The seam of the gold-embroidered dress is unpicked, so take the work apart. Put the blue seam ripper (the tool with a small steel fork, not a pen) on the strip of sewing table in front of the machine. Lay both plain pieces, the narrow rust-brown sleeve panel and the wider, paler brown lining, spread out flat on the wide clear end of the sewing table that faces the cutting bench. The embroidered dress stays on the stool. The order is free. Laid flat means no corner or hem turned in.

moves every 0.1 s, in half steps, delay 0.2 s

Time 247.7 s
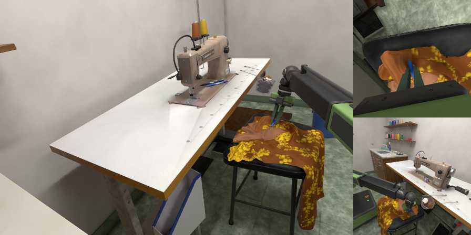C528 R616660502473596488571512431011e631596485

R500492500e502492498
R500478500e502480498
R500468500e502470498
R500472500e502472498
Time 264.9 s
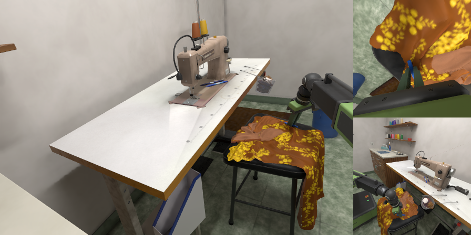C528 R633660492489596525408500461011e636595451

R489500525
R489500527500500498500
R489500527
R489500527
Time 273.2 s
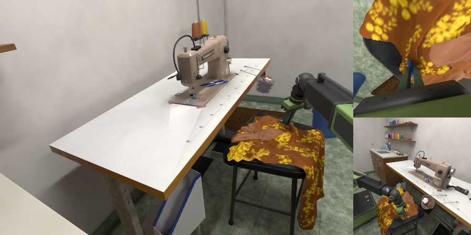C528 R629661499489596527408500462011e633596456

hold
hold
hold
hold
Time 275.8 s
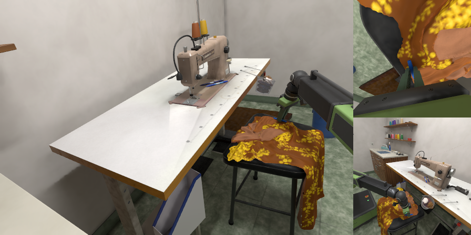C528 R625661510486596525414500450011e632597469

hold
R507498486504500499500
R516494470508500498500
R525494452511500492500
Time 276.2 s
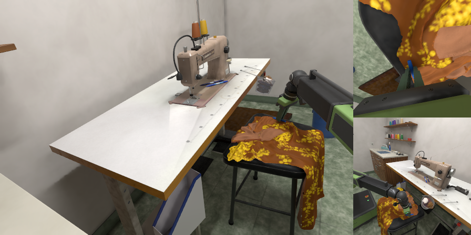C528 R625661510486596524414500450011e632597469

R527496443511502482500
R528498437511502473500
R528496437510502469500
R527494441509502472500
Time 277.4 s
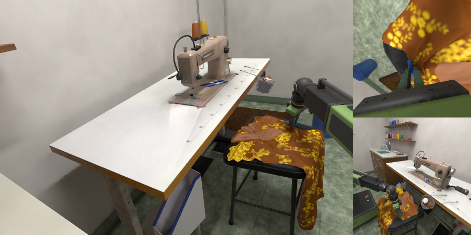C528 R634659491509593535416526452011e626597443

R489502494496514501500
R489502496496514499500
R493502497
R496500501500504500500
R498500500
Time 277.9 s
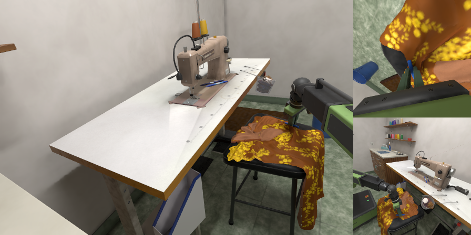C528 R633660491511594532413525457011e623597444

hold
hold
R500502500
R500504500
R500506500
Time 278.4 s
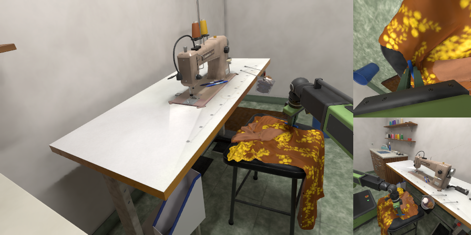C528 R633660491512594533413525458011e623597444

hold
hold
hold
R497500507
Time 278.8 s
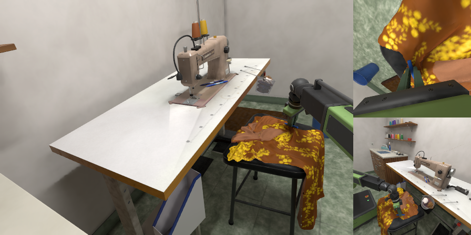C528 R633660491512594533413525458011e623597444

R495500513
R492500522
R491500524500498498500
R491500528500494498500
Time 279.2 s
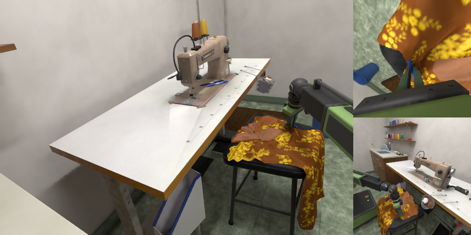C528 R632660492512594533413525458011e623597445

R493500528500490500500
R494500530500488500500
R493500528500490500500
R491500528
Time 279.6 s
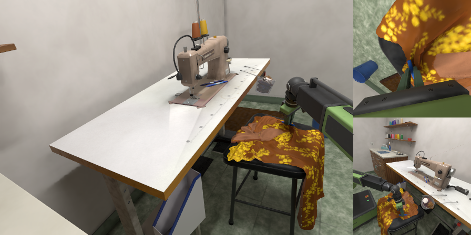C528 R631660497511594533415526454011e622597450

R489500527500496500500
R489500527498494500500
R489500527498492500500
R489500525500496500500
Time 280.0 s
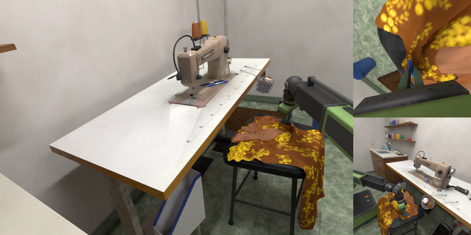C528 R629660502509594533417526451011e621597455

R487500525500502500500
R484500524500506500500
R484502524500506500500
R484502522
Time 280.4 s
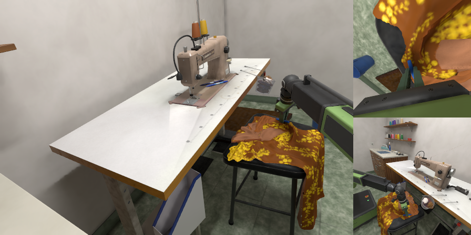C528 R627660506509594533417525451011e620597459

R486500521
hold
hold
R498500502
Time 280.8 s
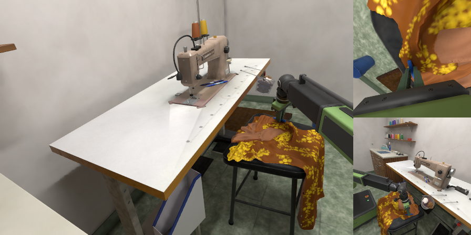C528 R625660510510594533416526452011e618598462

hold
hold
R500498500
R500490500e498490502
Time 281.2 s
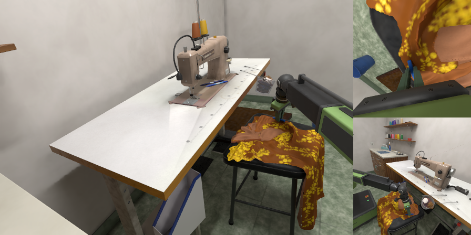C528 R624660510510594533416526452011e617598463

R500480500e498480502
R500468500e498468500
R500456500e500458500
R500444500e500450498
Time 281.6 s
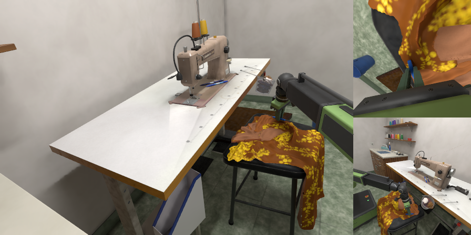C528 R624659510510594533416525452011e617596463

R500434500e499444494
R500428500e496442491
R500432500e497442495
R500432500e497444496
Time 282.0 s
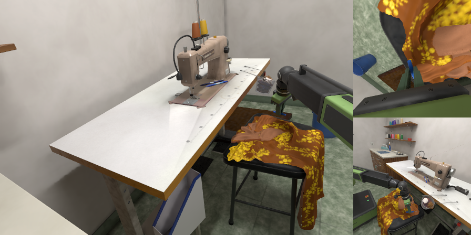C528 R624648510510594534416526452011e617586462

R500434500e500444498
R500430500e499444496
R500430500e499444496
R500432500e500444498
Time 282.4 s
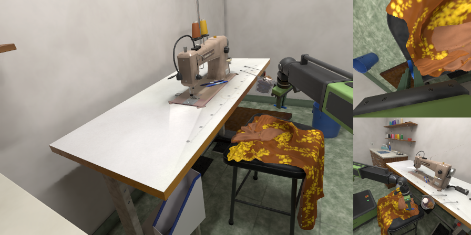C528 R624638510510593534416527452011e617576462

R500432500e500444500
R500432500e500444500
R500434500e500444500
R500432500e500444498
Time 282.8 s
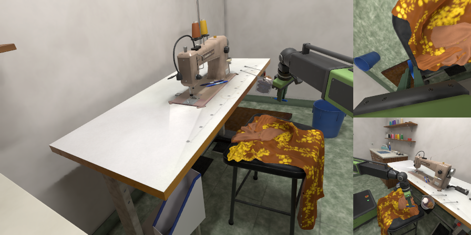C528 R624629510510593535416527452011e617568462

R500434500e500444500
R500432500e500444498
R500434500e500444500
R500434500e500444498
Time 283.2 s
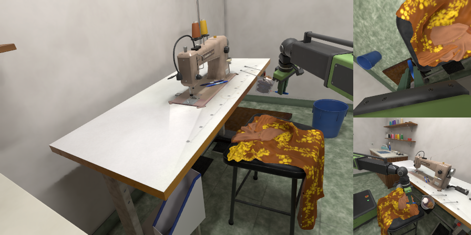C528 R624618510510593534416527452011e617556462

R500432500e500444498
R500432500e500444498
R500436500e500444502
R500446500e502444508
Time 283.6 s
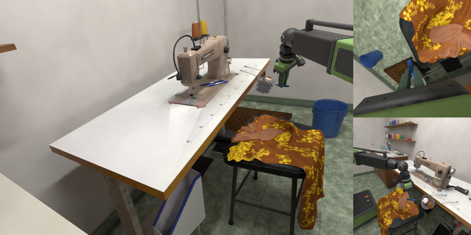C528 R624608510510593534416527452011e617546462

R500458500e502456508
R500474502e501472506
hold
R500496500
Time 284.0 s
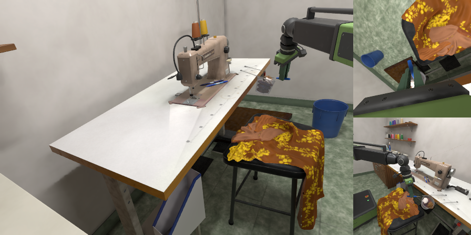C528 R625600510510594533416525452011e617537463

hold
hold
hold
R494500499498496502500
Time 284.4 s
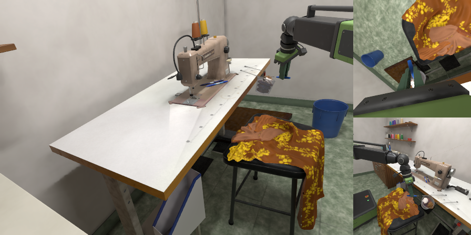C528 R625600510510594533416526452011e618537463

R485500499499490504500
R475502497498480509500
R464504493498472511500
R456502493497464515500
R451500491499462516500
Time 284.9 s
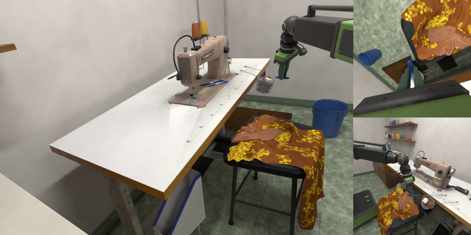C528 R622600509505594533419523446011e618537462

R451496491499462516500
R453494489501462516500
R451492490501460516500
R451492491501460516500
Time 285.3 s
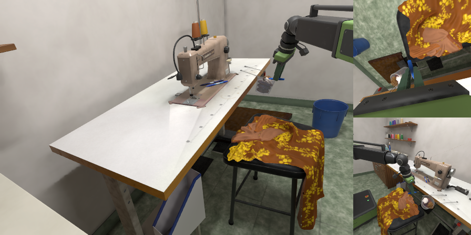C528 R614600508489594531431516429011e620537462

R449496492498460513500
R449500490495460507500
R447502490493460504500
R447502490492460502500
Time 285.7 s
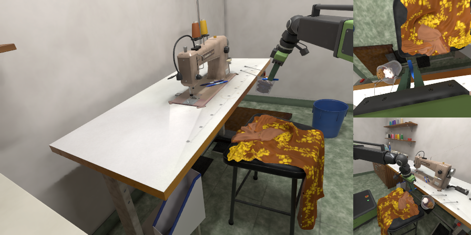C528 R606599506475593527448511415011e621537464

R447502490491460504500
R445500489491460504500
R445498491491458506500
R445496491493458506500
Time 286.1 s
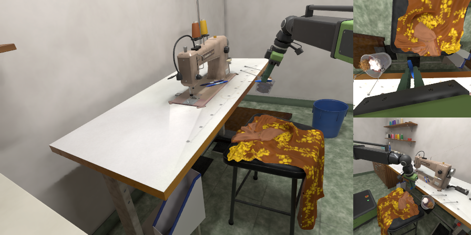C528 R598600505469593518467507406011e618537468

R445496491493458507500
R445496489495460505500
R443496489496458503500
R443498489498458500500
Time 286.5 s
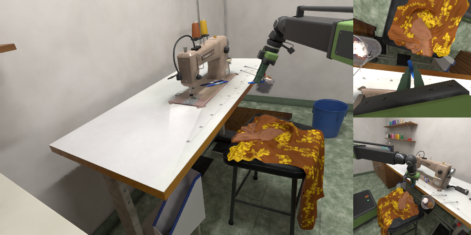C528 R587599503463593504494501400011e612537476

R441498490498458500500
R439500490498458500500
R441500490498458500500
R440500488498458500500
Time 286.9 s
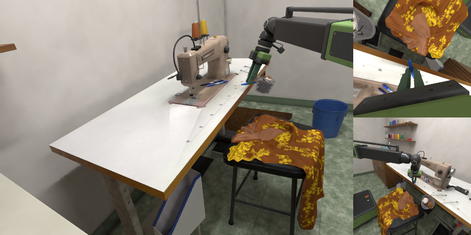C528 R577599501463593493518500402011e603537481

R440500488498458502500
R443498489498460502500
R451498491498466502500
R466498495500476502500
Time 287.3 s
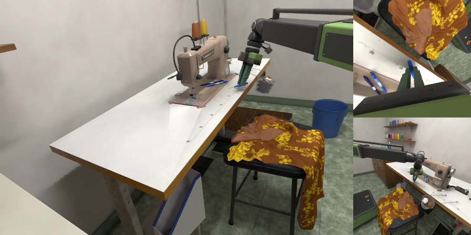C528 R567599499465592483542499409011e592537486

R481498496500486502500
hold
hold
hold
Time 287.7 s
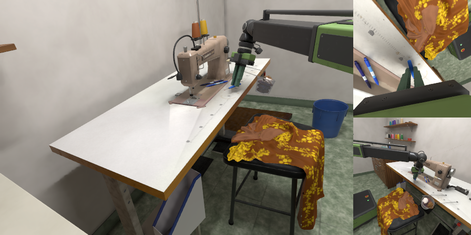C528 R562599498467592479554500416011e587537488

hold
R500510500e500510500
R500522500e500522500
R500530500e498530500
R500524500e498524500
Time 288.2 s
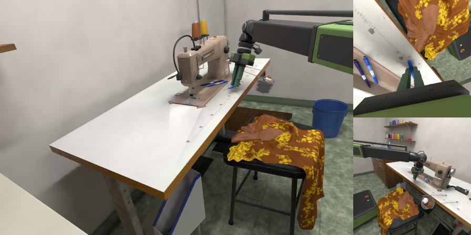C528 R562600498467592479554500416011e587538488

hold
hold
hold
hold
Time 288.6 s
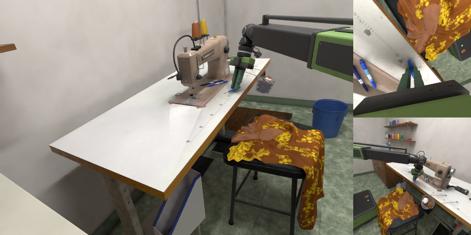C528 R562603498467592479554500416011e587541488

hold
R500502500
R500504500
R500506500
R500508500
R500510500
R500512502
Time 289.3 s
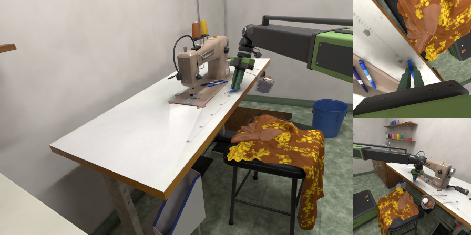C528 R562604498467592479554500416011e587542488

R500512502
R500500500e500498500
hold
hold
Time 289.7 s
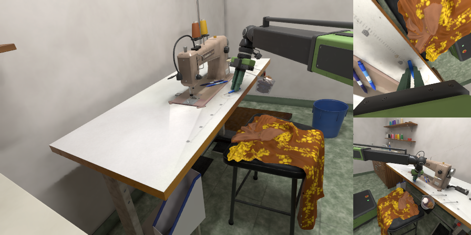C528 R562605498466592479554501416011e588544488

hold
hold
R500500500500500500515
hold
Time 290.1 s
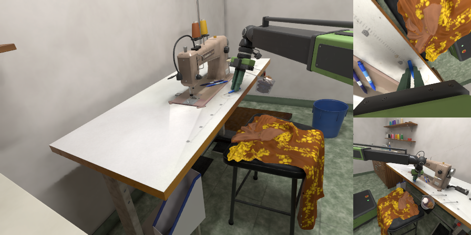C528 R562605498467592479554500416011e587543488

hold
hold
hold
hold
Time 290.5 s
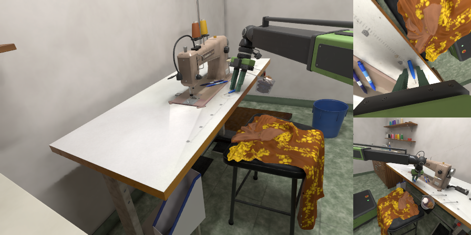C528 R562605498467592479554500416026e587543488

R500494500
R500482500e500484500
R500468500e500468500
R500462500e500462500
R500468500e500470500
hold
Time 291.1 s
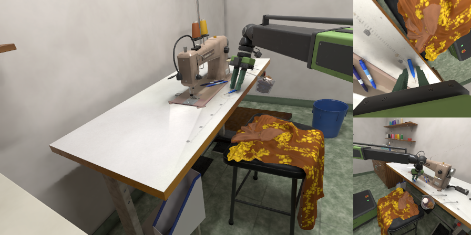C528 R562601498467592479554500416026e587539488

hold
hold
hold
R510502500500494500500
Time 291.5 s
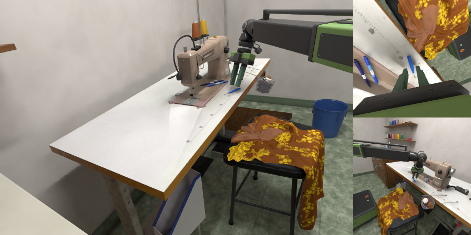C528 R562598498467592479554500416026e587537488

R522502498502488500503
R544502497504478499500
R562502494506470499505
R576502493506462499500
R582504492504460499500
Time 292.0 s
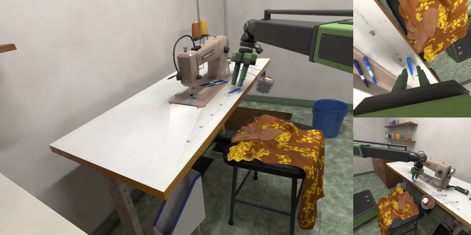C528 R566599498469592477561501421032e591537488

R584504493504458499500
R580504494506458501500
R573504499511460504500
R564506505518462507503
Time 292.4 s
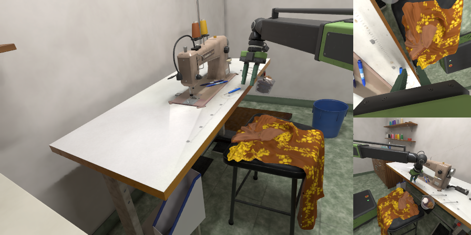C528 R578599496474593474576503435032e598537489

R555506511524464509500
R550506516529464511500
R546506517531464512500
R543506520531466510500
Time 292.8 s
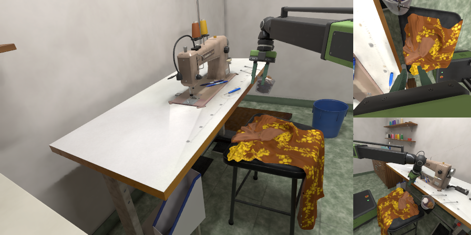C528 R591600497476595478589513457035e609537486

R545504519531466510500
R545502519531466510500
R545500519532464508500
R543500520532466506500
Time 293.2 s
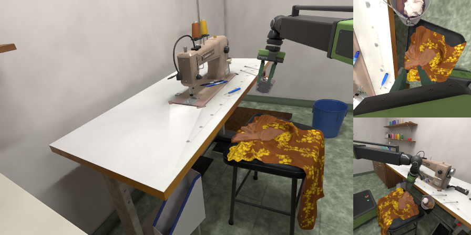C528 R598601500473596490595525480035e617537482

R537498521531464502500
R533500524531464500500
R528500527530464496500
R522500530529464492500
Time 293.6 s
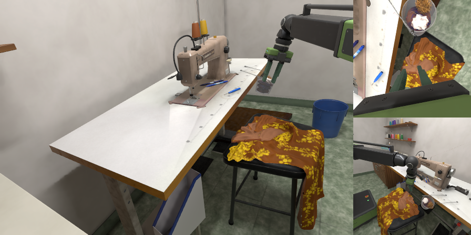C528 R606601504471596502595529505035e624537478

R520500531529464490500
R519498531528464488500
R519498531528464488500
R519496531528464486500
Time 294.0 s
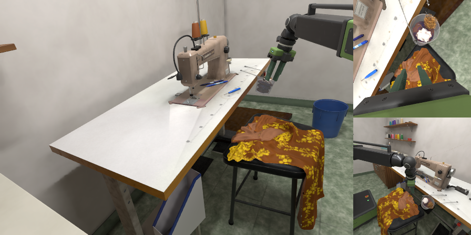C528 R610601509473596512593523530035e626537476

R519496531525464485500
R518496529525466485500
R515496525520472488500
R510496518514480491500
